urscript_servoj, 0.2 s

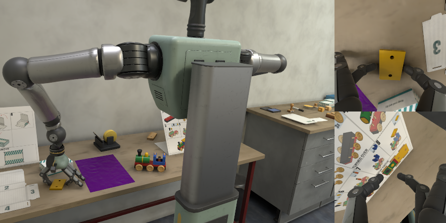R joints 97 84 -120 128 -62 -36 -95, 423 -438 191, 36 -21 -91, -72 -68 -13, 31, tips 0 -25 145, 23 102 129, 0 24 147, -23 103 129. L joints 73 70 -122 100 -43 -13 2, 363 441 9, 0 0 -100, 40 92 1, 58, tips 0 39 136, 23 -101 131, 0 -37 137, -23 -103 129. Torso joints 867. Base. Camera -735 571 669, 82 -50 -28, -50 -86 7
servoj([1.6976, 1.4713, -2.0965, 2.2328, -1.0760, -0.6332, -1.6550]) # right
rq_move(192) # right
set_thumb([0.000, -0.025, 0.145]) # right
set_index([0.023, 0.102, 0.129]) # right
set_middle([0.000, 0.024, 0.147]) # right
set_ring([-0.023, 0.103, 0.129]) # right
servoj([1.2755, 1.2239, -2.1279, 1.7433, -0.7525, -0.2322, 0.0434]) # left
rq_move(138) # left
set_thumb([0.000, 0.039, 0.136]) # left
set_index([0.023, -0.101, 0.131]) # left
set_middle([0.000, -0.037, 0.137]) # left
set_ring([-0.023, -0.103, 0.129]) # left
set_torso([0.867])
set_base([0.000, 0.000, 0.0000])

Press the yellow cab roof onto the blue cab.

set_thumb([0.000, -0.025, 0.144]) # right
set_middle([0.000, 0.025, 0.147]) # right
servoj([1.2756, 1.2240, -2.1276, 1.7431, -0.7525, -0.2310, 0.0429]) # left
rq_move(146) # left
set_thumb([0.000, 0.036, 0.132]) # left
set_index([0.023, -0.103, 0.129]) # left
set_middle([0.000, -0.034, 0.134]) # left
set_ring([-0.023, -0.102, 0.129]) # left
